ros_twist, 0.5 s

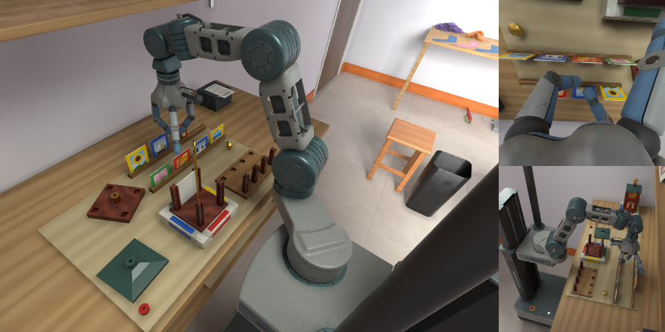R 591 -45 156, 0 0 -100, 63 78 0, 12, tips 0 -16 158, 126 0 136, 0 16 157, -124 0 137. Base. Camera 31 381 655, 40 -61 -68, -80 -60 8

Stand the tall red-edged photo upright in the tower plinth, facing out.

twist: {linear: {x: 0.116, y: -0.137, z: -0.047}, angular: {x: 0.01, y: 0.01, z: -1.34}}
gripper: {position: 0.012}
thumb: {thumb_x: 0.000, thumb_y: 0.000, thumb_z: 0.000}
index: {index_x: 0.000, index_y: 0.000, index_z: 0.000}
middle: {middle_x: 0.000, middle_y: 0.000, middle_z: 0.000}
ring: {ring_x: 0.000, ring_y: 0.000, ring_z: 0.000}
cmd_vel: {linear: {x: 0.000, y: 0.000}, angular: {z: 0.000}}
